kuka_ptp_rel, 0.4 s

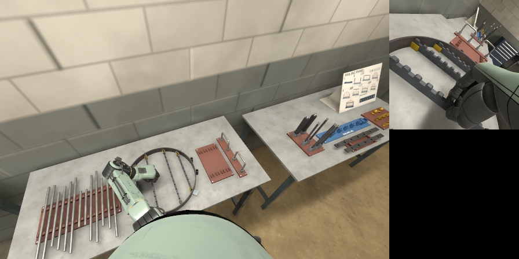R joints -40 24 61 -36 -100 109, 544 223 43, -1 -5 -100, 33 -94 4, 3, tips 19 44 148, 30 66 150, 8 66 150, -14 52 67. Torso joints 799. Head -3 49. Camera 109 -4 956, 66 -4 -75, -6 -100 0

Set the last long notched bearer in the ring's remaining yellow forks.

PTP_REL {A1 -0.14, A2 0.45, A3 -1.96, A4 0.19, A5 1.12, A6 1.01}
GRIP(0.0)
